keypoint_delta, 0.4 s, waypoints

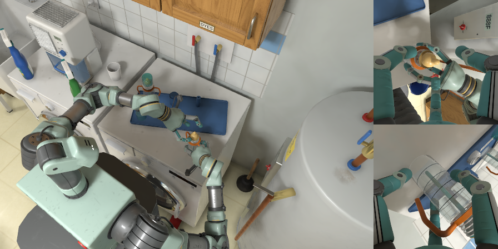R 66 1189 617, -24 67 70, -23 -74 63, 67, tips 0 -50 147, 33 16 152, -34 17 152. L 46 1058 642, 69 73 1, 72 -69 7, 69, tips 0 43 147, 36 -21 147, -36 -21 147. Base. Camera 1252, 2 85 53, 100 -2 0

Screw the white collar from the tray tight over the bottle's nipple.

R499504502496491506503515488t500500500i479493495m522493495 L469502550445552578463512493t500499500i501499500m500500499
